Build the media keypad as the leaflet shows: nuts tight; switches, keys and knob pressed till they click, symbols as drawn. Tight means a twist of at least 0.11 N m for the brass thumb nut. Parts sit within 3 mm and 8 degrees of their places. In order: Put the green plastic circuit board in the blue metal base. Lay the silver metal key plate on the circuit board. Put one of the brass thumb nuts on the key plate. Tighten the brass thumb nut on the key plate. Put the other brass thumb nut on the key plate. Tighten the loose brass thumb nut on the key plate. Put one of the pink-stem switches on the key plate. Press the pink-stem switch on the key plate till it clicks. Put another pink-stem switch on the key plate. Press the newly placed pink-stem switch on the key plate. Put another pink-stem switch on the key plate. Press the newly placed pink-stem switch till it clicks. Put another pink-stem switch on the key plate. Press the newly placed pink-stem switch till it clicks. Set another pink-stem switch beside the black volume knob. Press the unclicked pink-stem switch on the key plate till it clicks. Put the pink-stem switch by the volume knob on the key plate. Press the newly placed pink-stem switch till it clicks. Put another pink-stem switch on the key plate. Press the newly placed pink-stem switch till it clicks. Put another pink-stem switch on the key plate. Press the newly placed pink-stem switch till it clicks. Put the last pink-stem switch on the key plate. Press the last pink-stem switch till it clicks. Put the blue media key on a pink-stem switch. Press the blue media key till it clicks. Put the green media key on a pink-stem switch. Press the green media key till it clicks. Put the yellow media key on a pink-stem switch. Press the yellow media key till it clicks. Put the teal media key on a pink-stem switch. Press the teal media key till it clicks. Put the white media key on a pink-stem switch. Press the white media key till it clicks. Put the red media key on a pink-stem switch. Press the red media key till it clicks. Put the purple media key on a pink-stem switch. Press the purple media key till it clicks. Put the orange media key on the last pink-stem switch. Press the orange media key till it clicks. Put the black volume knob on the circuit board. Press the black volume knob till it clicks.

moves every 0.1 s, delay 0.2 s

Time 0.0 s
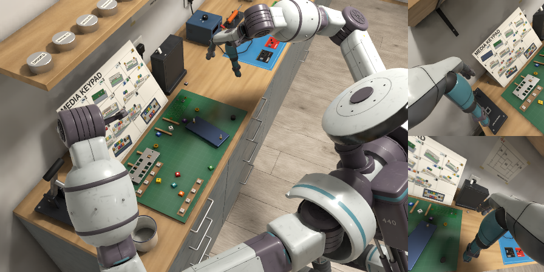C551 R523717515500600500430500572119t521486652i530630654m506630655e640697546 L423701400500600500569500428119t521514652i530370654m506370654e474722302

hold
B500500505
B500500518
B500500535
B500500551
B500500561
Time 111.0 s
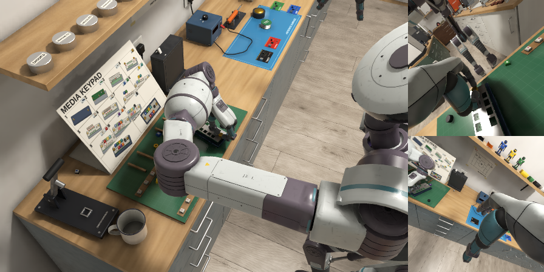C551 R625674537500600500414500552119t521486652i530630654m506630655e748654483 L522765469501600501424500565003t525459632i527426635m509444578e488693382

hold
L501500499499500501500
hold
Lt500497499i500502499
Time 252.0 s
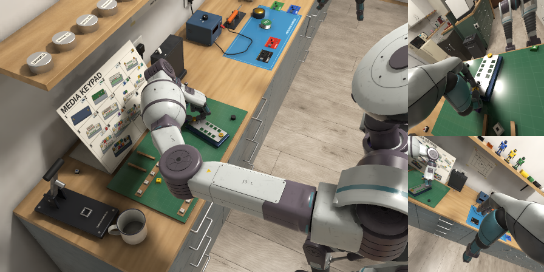C551 R625674537500600500414500551119t521486652i530630654m506630655e748655483 L496764490501600500400501491002t526458632i527427635m509445579e491703385

Lt500498499i501503499
Lt500501500i500499500
hold
Lt500501500
Lt500501500i500499500
Lt500503500i499497500
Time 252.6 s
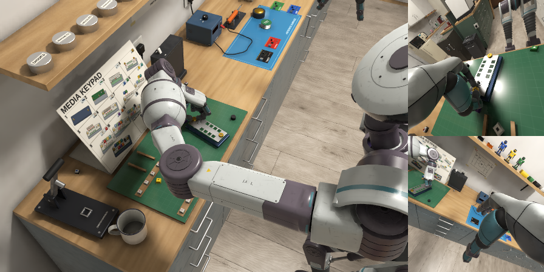C551 R625674537500600500414500552119t521486652i530630654m506630655e748655483 L496764490501600500400501491004t527459633i527426636m509444579e491703385

Lt500503500i499497500
hold
Lt499500500i500498500m500501505
L500500500500499500500i500499500m500502509
L500500500500490500500t498499501m500501511
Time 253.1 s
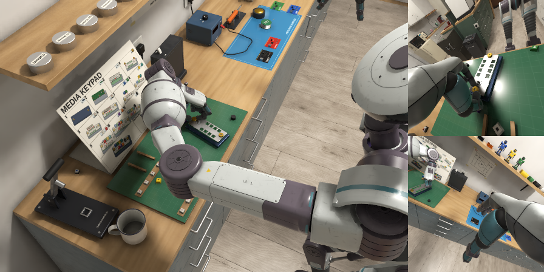C551 R625674537500600500414500552119t521486652i530630654m506630655e748655483 L496765490500600500400500490008t526462633i526423636m509444579e491703385

L499500500500477501500e489501475
L498500499500463501500m500499505
L498499499501455500500e482500449
L499500498502459499500
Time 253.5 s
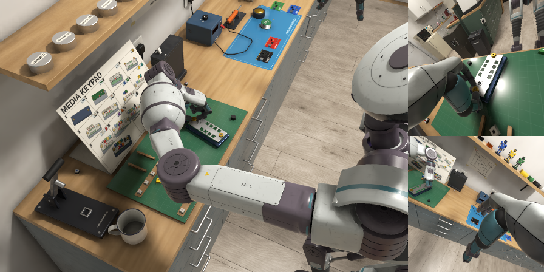C551 R625674537500600500414500551119t521486652i530630654m506630655e748655483 L496765490500600499403499474007t525462633i526422635m509446590e489703380

L499499499502470499500m500500501
L500500500502484499500
L501500501501494500500
hold
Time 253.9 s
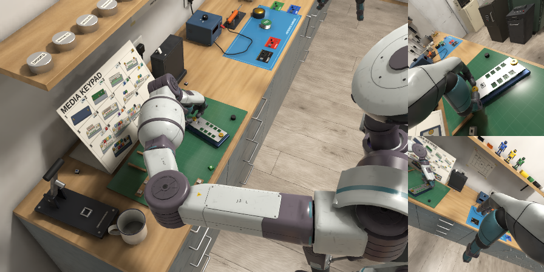C551 R625674536500600500414500551119t521486652i530630654m506630655e748655483 L495765490500600499432499426008t524462634i526422635m509445592e483703363

hold
Li500502500
Li501505500
L499500500500501500500
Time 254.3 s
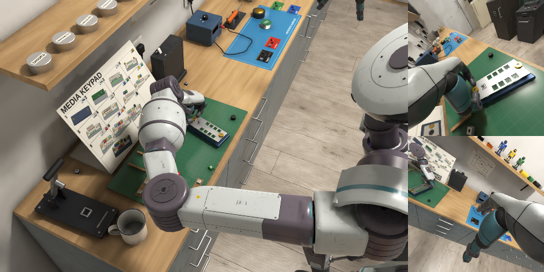C551 R625674537500600500414500552119t521486652i530630654m506630655e748655483 L495765490500600500436500423008t524462634i526422635m509446592e483702361

Li501505500
Li500501500
Lt500494497i500505497m500500499
Lt501488495i502510494m500500496
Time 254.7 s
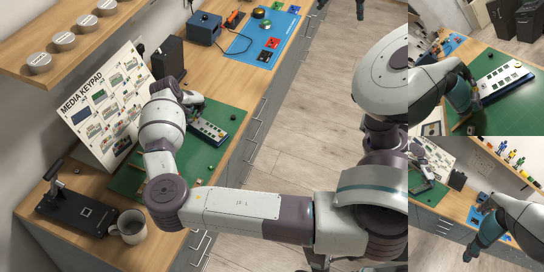C551 R625674537500600500414500552119t521486652i530630654m506630655e748655483 L495765490500600500436500423006t524462634i527426636m509446592e483703361

L500500500500502500500t502484493i503514492e500497501
L500500500500505500500m500500496
L501500500500510500500t501486494i502515492m500500496
L502500500500517500500m500500496
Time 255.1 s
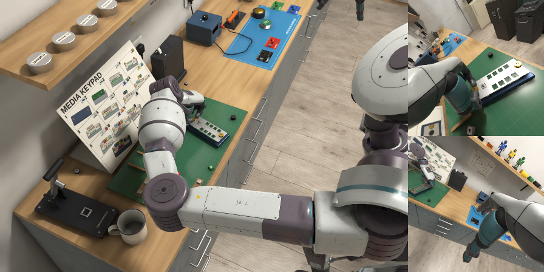C551 R625674537500600500414500552119t521486652i530630654m506630655e748655483 L495765490500600500435500424002t525459632i528427635m509446589e483702361

L502500500500523500500m500500496
L501500500500526500500m500500496e508500528
L501500500499527500500
L502500500499527500500m500500496
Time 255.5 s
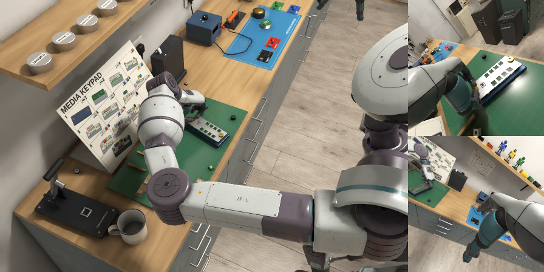C551 R625674537500600500414500552119t521486652i530630654m506630655e748655483 L495764490500600500419500441002t525458633i527427635m509445585e485704368

L502500500499525500500
L501500500500521500500
L501500499500515500500m500499499e506494518
L501500499499508500500
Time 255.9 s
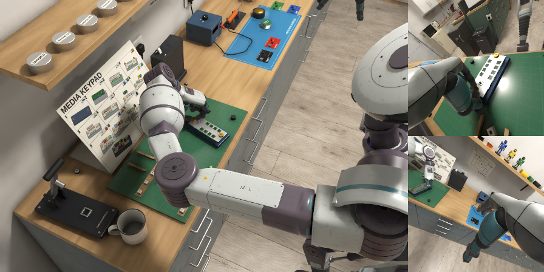C551 R625674537500600500414500552119t521486652i530630654m506630655e748655483 L496764490500600500403500476002t526458633i527427635m509445580e489704380

L500500499499503501500
hold
hold
Lt500493497i502508496
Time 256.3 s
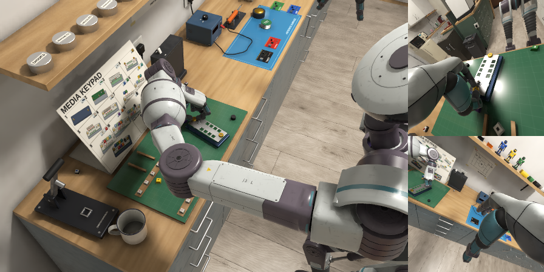C551 R625674537500600500414500552119t521486652i530630654m506630655e748655483 L496764490500600500400500491002t526458633i527427636m509444579e491702385

Lt500499500i500501500
Lt500501500i500499500
L500501499
Lt500501499i500499499
hold
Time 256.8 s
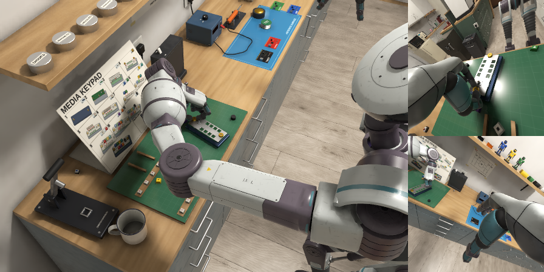C551 R625674537500600500414500552119t521486652i530630654m506630655e748655483 L496764490500600500400500491004t526460633i526426636m509444579e491702385

Lt500505500i499496499
Li499496500
hold
Lt499500500i500498500m500501506
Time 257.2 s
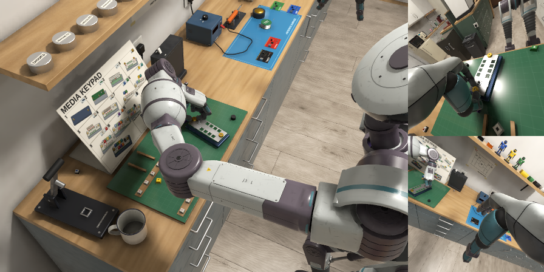C551 R625674537500600500414500552119t521486652i530630654m506630655e748655483 L496765490500600500400500491009t526463633i526423635m509444579e491702385

Lm500502509
Lt498498500m500502509
L500497500m500500507
L500491500m500499505
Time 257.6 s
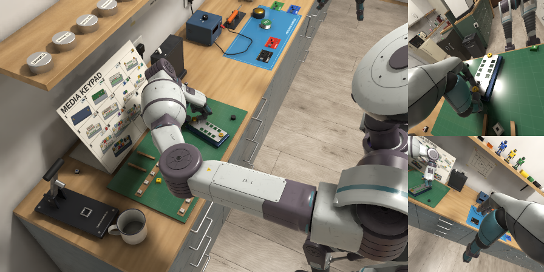C551 R625674537500600500414500552119t521486652i530630654m506630655e748655483 L496765490500600500400500491011t525464633i526420635m509446586e491702385

L501484494500502500500
L502480483500504500500m499500502
L503483470500507500500
L504491457500510499500e486496465
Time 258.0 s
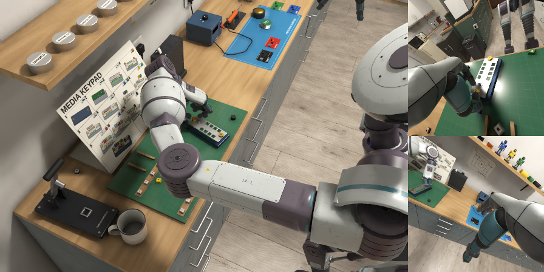C551 R625674537500600500414500552119t521486652i530630654m506630655e748655483 L496760488500600500400500493010t524463633i526420635m509446592e490701384

L505498451500512499500e486499461
L505500449500512499500e487500460
L506501450499513499500
L506499450499513499500
